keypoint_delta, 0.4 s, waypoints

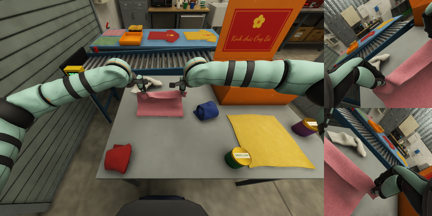R 99 366 412, 0 100 5, 0 -5 100, 0, tips 11 30 104, 18 42 105, 4 44 107. L -91 361 413, 22 97 5, -1 5 -100, 0, tips 13 -31 105, 18 -41 105, 4 -42 106. Base. Head 0 36. Camera 475, 0 77 64, 100 0 0

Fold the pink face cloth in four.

R501511509500501505500501496t508540475i498476484m501482489 L499510507500501502500501502t506458474i496528483m500514491 B500500500
